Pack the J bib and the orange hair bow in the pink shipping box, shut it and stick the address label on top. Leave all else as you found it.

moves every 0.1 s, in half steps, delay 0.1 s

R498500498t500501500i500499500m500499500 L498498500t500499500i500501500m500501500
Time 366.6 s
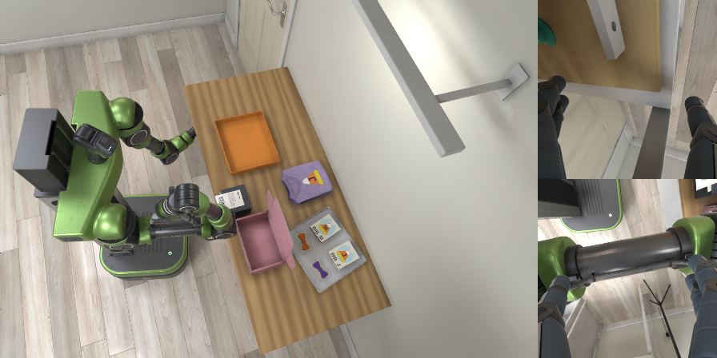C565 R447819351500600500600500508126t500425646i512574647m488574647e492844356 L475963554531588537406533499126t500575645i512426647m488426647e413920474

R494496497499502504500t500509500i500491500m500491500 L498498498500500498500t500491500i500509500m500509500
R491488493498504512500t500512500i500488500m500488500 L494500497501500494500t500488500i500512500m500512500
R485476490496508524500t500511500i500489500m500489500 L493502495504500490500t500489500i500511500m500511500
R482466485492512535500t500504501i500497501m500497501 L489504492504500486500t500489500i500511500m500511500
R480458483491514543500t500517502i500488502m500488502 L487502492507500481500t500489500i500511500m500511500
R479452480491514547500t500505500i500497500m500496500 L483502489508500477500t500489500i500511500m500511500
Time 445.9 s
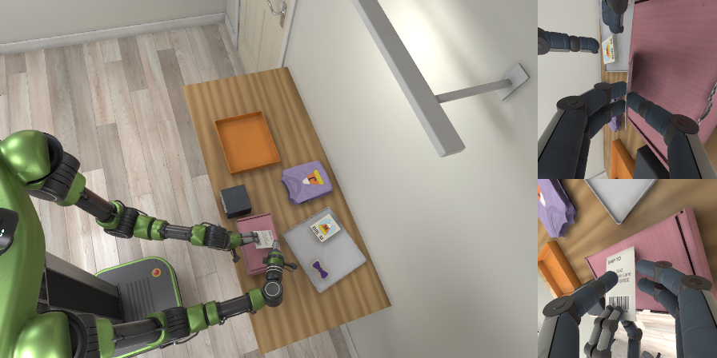C565 R543854335507583556490556418020t500481646i512518646m488518647e455813262 L523857345583551523451586487000t500506644i512493646m488494647e401821349

R463548591 L473550494496500512500
R469548578 L479536495
R477544559 L486524496
R486538534
R492534515 L494506499
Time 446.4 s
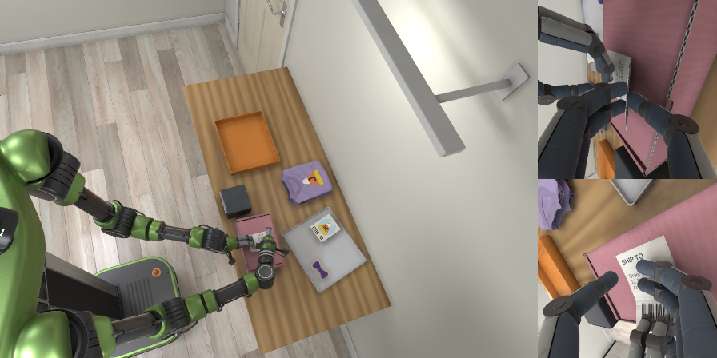C565 R537864350507583555490556418020t500481646i512518646m488518647e454812268 L519866344580555522447583486000t500506644i512493646m488494647e399822349

R495530505
R496526499
R496522499
Ri500504502m500504502
Ri500507503m500507503
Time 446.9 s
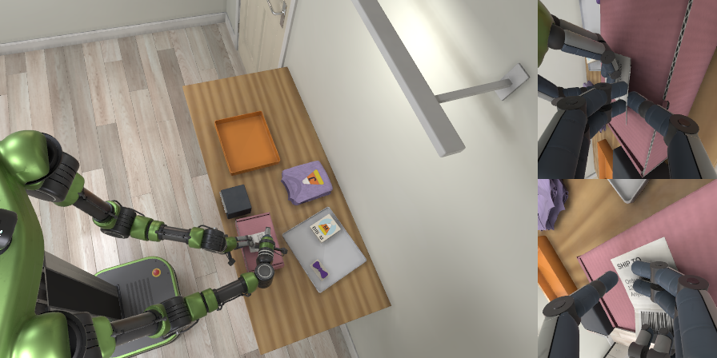C565 R537867351507583556490556418015t500481646i512513644m488513644e455811270 L519867344580555522446583486000t500507645i512493646m488494647e399822350

Ri500509504
Ri500510504m500509504
Ri500511504m500511504
Ri500513504m500512504 L498494500t500497499i500503499m500504499
Ri500514505m500513505 L500490500t500501500i500501500m500501500
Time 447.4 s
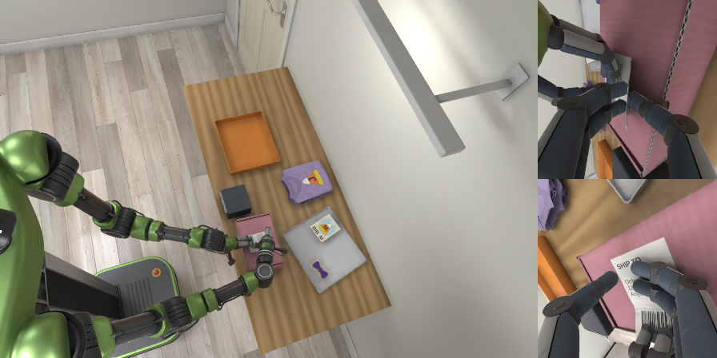C565 R537867351507583555490556418015t500481646i512512644m488513645e455811270 L519867344580555522446583486000t500507645i512493646m488494647e399822350

Ri500514505m500513505 L500484500t500502500i500498500m500498500
Ri500515505m500514505 L502482500t500502500i500497500m500497500
Ri500515505m500514505 L502482500t500502499i500495500m500495500
Ri500516504m500515504 L502482500t500506499i500492500m500491500
Ri500517504m500515504 L500484500t500508499i500492500m500491500
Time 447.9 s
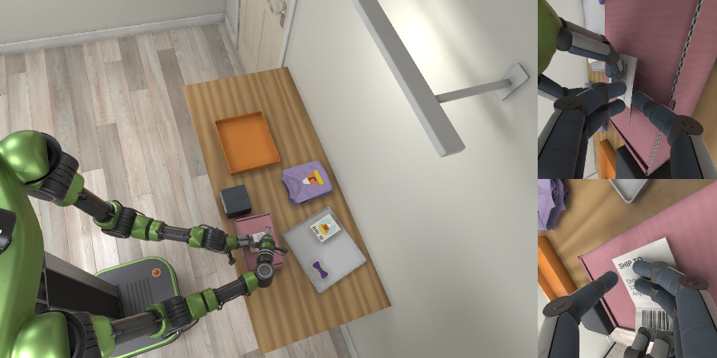C565 R537867351507583556490556418017t500481646i512514646m488515646e455811270 L520865344580555522446583486007t500514646i512490646m488490647e399822349

Rm500516504 L498484500t500506498
Ri500517504 Lt500503498
Ri500518504m500516504 L496490499
Rm500516504 L494492499t500497499
Ri500519504m500517504 L492492499t500496499
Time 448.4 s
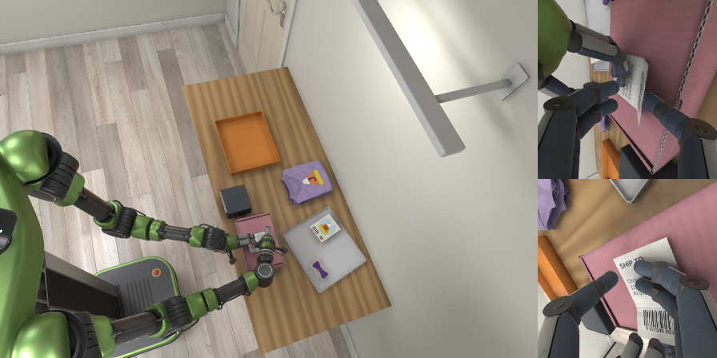C565 R537867351507583556490556418018t500481646i512515646m488516646e455811270 L520863344580555522447583486025t500525646i512483646m488482647e400822349

Lt500495499
Ri500519504m500517504 L492494499t500494498
Ri500520504m500518504 L490494498t500493498
L490494498t500493498
Ri500520504m500518504 L490492498t500493498
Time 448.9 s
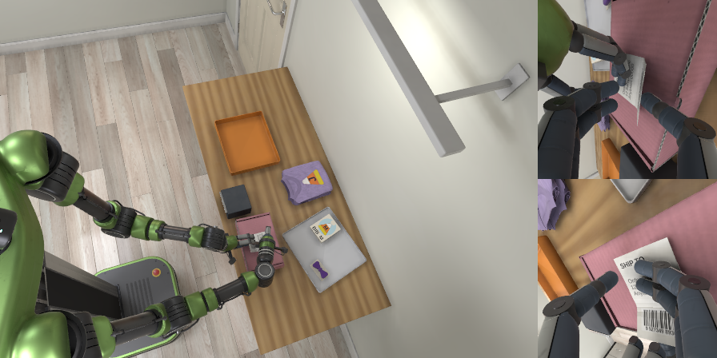C565 R537866352507583556490556418018t500481646i512516646m488517646e455811270 L519862344581555522447583486023t500523646i512483646m488482647e399822349

Ri500521504m500518504 Lt500493498
L490492498t500493498
Rm500519504 L490492496t500493498
L490492496
Ri500521505 L490492496t500493497
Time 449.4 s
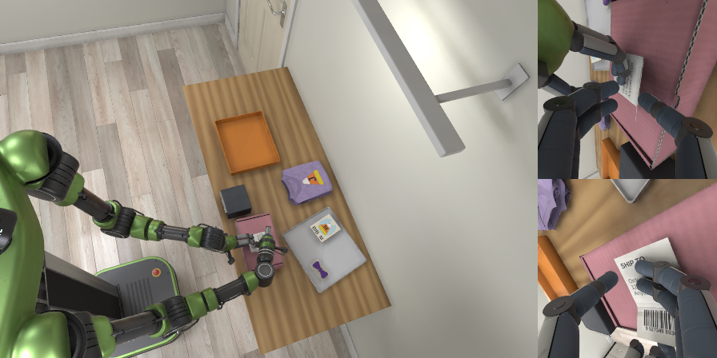C565 R537866352507583556490556418019t500481646i512517646m488517646e455811270 L519862344580555522447583486021t500520646i512483646m488482647e398822350

Ri500522505 L490490496
L488490496
L488492498t500500501
L492494499t500504502
L492494499
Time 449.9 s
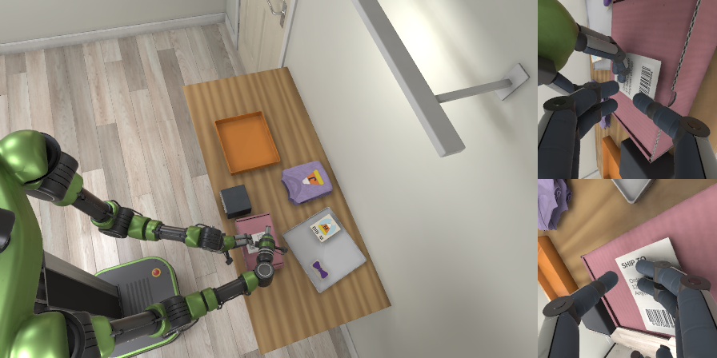C565 R537866352508583556490556418020t500481646i512518647m488518647e456811270 L517860343580555522447583486016t500516644i512483646m488482647e397822350

hold
hold
Ri500522504 Lt500501500
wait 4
L502500498
L502502498
hold
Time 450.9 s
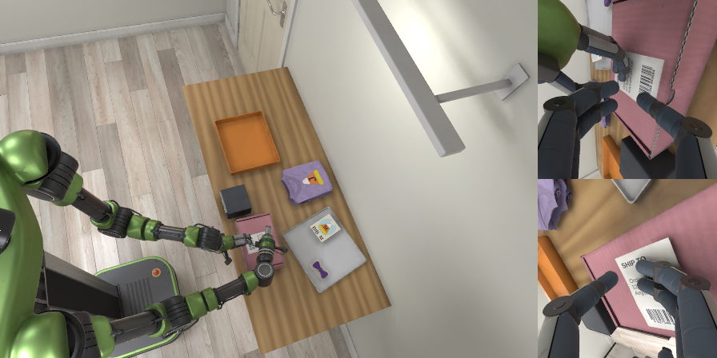C565 R537866352508583556490556418020t500481646i512518647m488518647e456811270 L516860343580555522446583486020t500519645i512483646m488482647e396823350

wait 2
R495520495i500522503m500518503 L498500500t500501500i500499500m500499500
R493504495 L480496499500502502500t500509500i500490500m500491500
R487486494 L460492498499504504500t500515500i500485500m500485500
R470474487 L437486500499504506500
R450470482i500518503m500514502 L426480507499504506500i500492500
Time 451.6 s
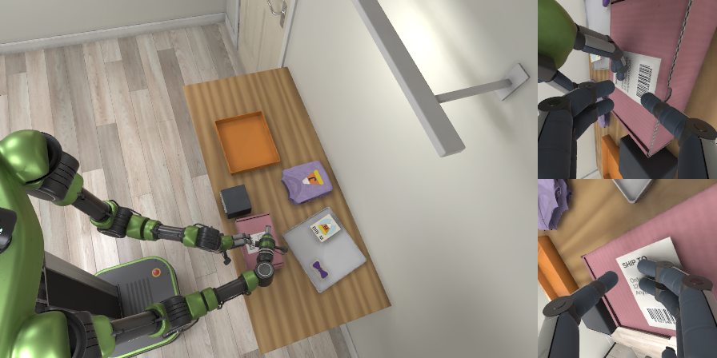C565 R537865352508583556490556418024t500481646i512522647m488522648e455811270 L514860343580556521446583486034t500527646i512475646m488475647e395823350

R432482479i500511502m500507501 L427474525499504506500
R430496481i500503501m500494499 L437470543499504506500
R445514487i500489499m500486498 L452466559499504506500
R465526492i500483497m500486497 L465466569499504506500
R485532496i500484497m500490498 L476466575499504506500
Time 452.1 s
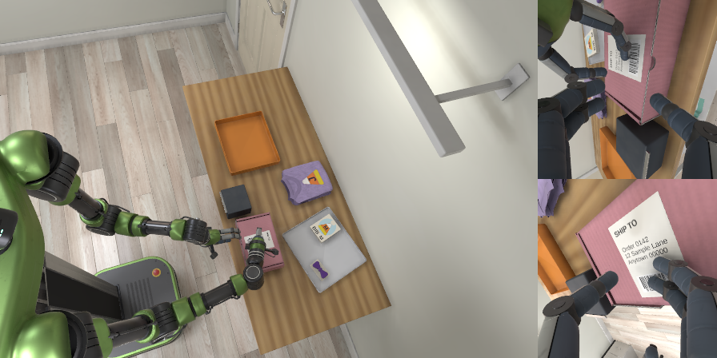C565 R527863348507583556490556418033t500481646i512535650m488528649e444817265 L501855348578560518442580487050t500534645i512467646m488467647e384825352

R494530497 L482468578499502506500
R496520497i500495499 L484466578499502506500
R496508499i500499500 L484466578499502506500
R496490497 L486466579499504506500
R499466496i500503501 L488468577499504508500
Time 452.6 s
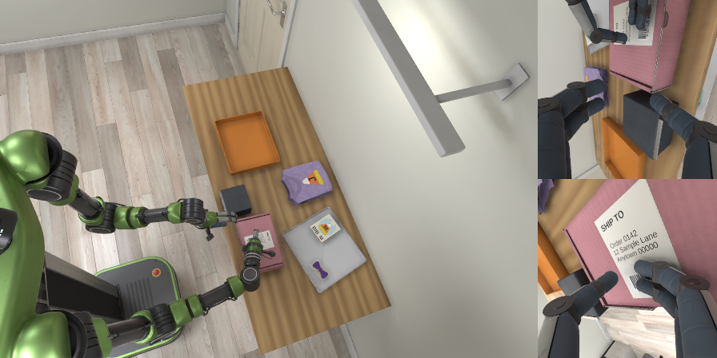C565 R525867348508583556490556418018t500481646i512515646m488516646e442818264 L497848363576563515438578487050t500534645i512467646m488467647e383825354

R502434486498500502500m500502501 L489472567499504506500
R507408471494500501500m500501500 L492476553499504506500
R511404445492500501500 L493484533
R515414417490500500500
R522432396489500502500
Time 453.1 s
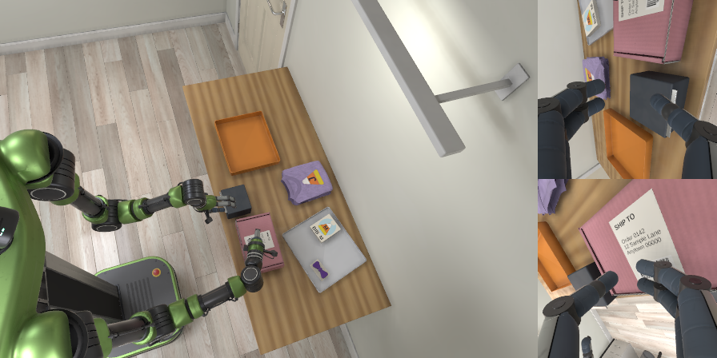C565 R526856344507584554490554416020t500481646i512518647m488518647e442818263 L495843375574566512435575489050t500534645i512467646m488467647e386824356

R527446383489500502500
R528456377489500502500
R527462379489500502500
R523470394490500500500
R517476416490500500500
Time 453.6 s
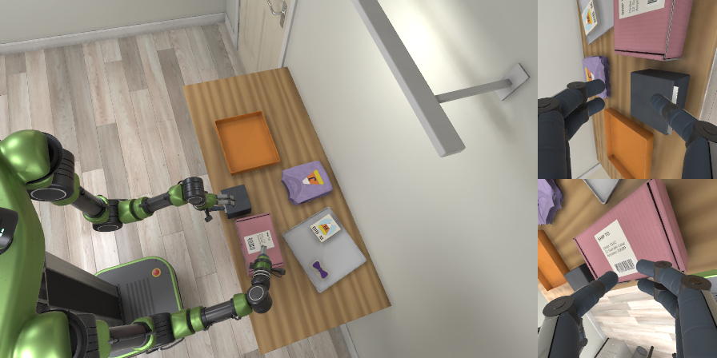C565 R531845322506588548489548413020t500481646i512518647m488518647e443819258 L495843376574567512434575489050t500534645i512467646m488467647e387824356

R510486447
R504492472
hold
hold
hold
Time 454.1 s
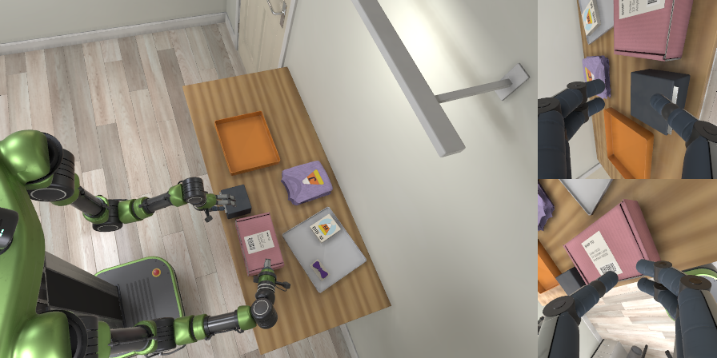C565 R534842311506590544489544411020t500481646i512518647m488518647e445818255 L495843376574567512434575489050t500534645i512467646m488467647e387824356

hold
hold
R498498502 L496498499
hold
hold
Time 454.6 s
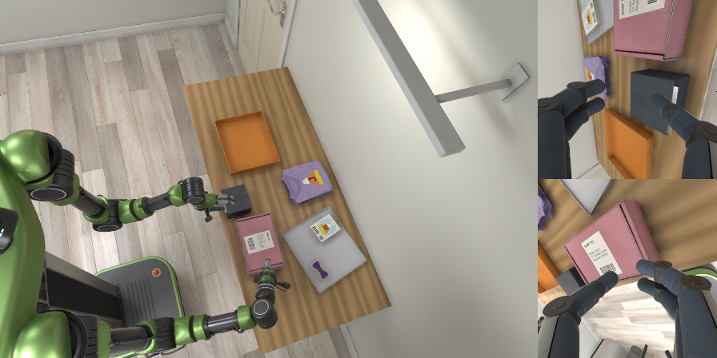C565 R534842311506590544489544411020t500481646i512518647m488518647e445818255 L495843376574567512434575489050t500534645i512467646m488467647e387824356

L496498499
hold
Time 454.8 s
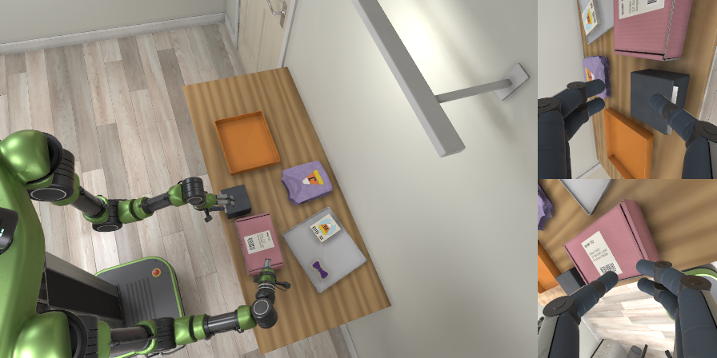C565 R534842311506590544489544411020t500481646i512518647m488518647e445818255 L495843376574567512434575489050t500534645i512467646m488467647e387824356

hold
hold
hold
hold
hold
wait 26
done
